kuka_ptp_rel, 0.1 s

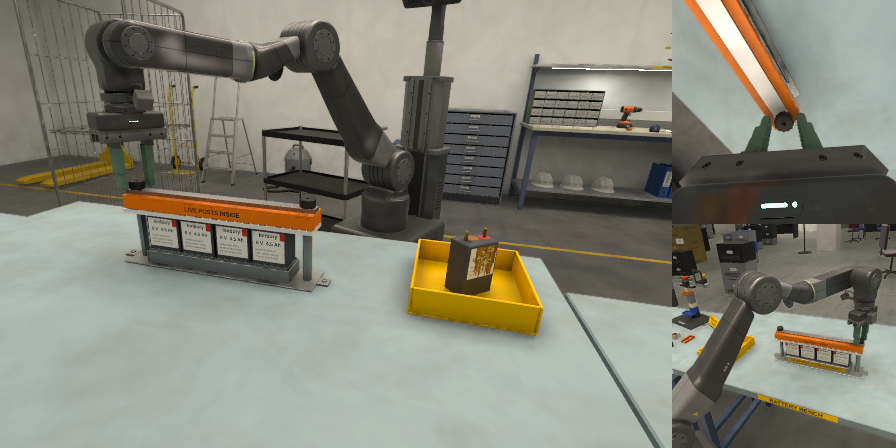R joints 6 53 33 0 94 85, 726 -140 152, 0 0 -100, 100 -2 0, 37. Torso joints 375. Base. Camera 1039 566 321, -75 -58 -33, -62 78 3

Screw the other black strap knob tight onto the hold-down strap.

PTP_REL {A1 -0.02, A2 -0.01, A3 -0.11, A4 -0.03, A5 0.12, A6 -10.51}
